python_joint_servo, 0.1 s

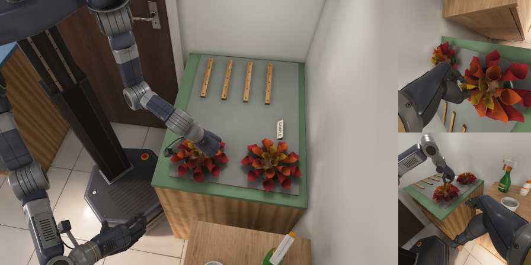R joints 17 44 -11 45 65 -104 -47, 500 -124 174, -55 42 -72, 52 85 10, 96, tips 15 -12 123, 21 106 124, 4 106 125, -13 107 122, -28 104 102. L joints -19 18 16 91 -31 -94 -2, 453 261 121, -40 35 -85, -91 -24 34, 4, tips 15 -33 124, 16 -58 125, 7 -45 62, -11 -43 55, -22 -42 51. Torso joints 698. Base. Camera 899 -103 1066, -45 34 -83, 65 76 -5
right.servo_j([0.289, 0.769, -0.196, 0.791, 1.141, -1.817, -0.815])
right.gripper.move(0.096)
right.move_thumb(0.015, -0.012, 0.123)
right.move_index(0.021, 0.106, 0.124)
right.move_middle(0.004, 0.106, 0.125)
right.move_ring(-0.013, 0.107, 0.122)
right.move_little(-0.028, 0.104, 0.102)
left.servo_j([-0.323, 0.320, 0.283, 1.586, -0.538, -1.641, -0.029])
left.gripper.move(0.004)
left.move_thumb(0.015, -0.033, 0.124)
left.move_index(0.016, -0.058, 0.125)
left.move_middle(0.007, -0.045, 0.062)
left.move_ring(-0.011, -0.043, 0.055)
left.move_little(-0.022, -0.042, 0.051)
torso.move(0.698)
base.move(0.000, 0.000, 0.000)

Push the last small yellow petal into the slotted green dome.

left.servo_j([-0.324, 0.314, 0.283, 1.586, -0.534, -1.635, -0.026])
left.gripper.move(0.000)
left.move_thumb(0.016, -0.041, 0.122)
left.move_index(0.017, -0.050, 0.122)
left.move_ring(-0.010, -0.043, 0.056)
